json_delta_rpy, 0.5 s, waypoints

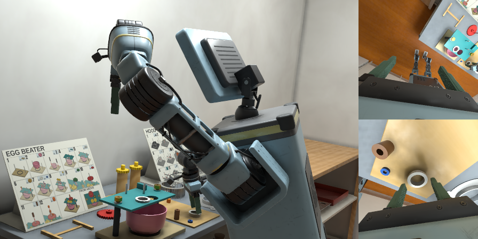R 294 -460 863, -22 -13 -97, 50 -86 0, 63. L 406 161 1332, 0 0 -100, 0 -100 0, 110. Base. Camera -104 1510 1544, 24 -96 -16, -96 -26 9

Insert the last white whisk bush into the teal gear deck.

{"right": {"position": {"x": 0.3, "y": -0.8, "z": -9.6}, "rotation": {"roll": 0.0, "pitch": -0.3, "yaw": 0.9}}, "left": {"position": {"x": -0.5, "y": -0.1, "z": 0.6}, "rotation": {"roll": 0.0, "pitch": 0.1, "yaw": 0.0}}, "base": {"forward": 0.0, "left": 0.2, "turn_left": 0.0}}
